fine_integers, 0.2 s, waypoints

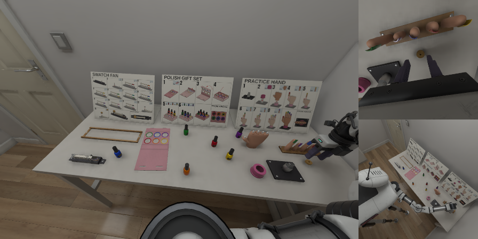R 635 -551 59, 0 0 -100, 4 -100 0, 44. Base. Camera 253 13 546, 73 11 -67, 15 -99 0
63460,-55069,5947,-31383,-674,-39,4370,0,0,0

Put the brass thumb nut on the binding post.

63537,-55563,4447,-31384,-677,-40,3370,-6,19,8
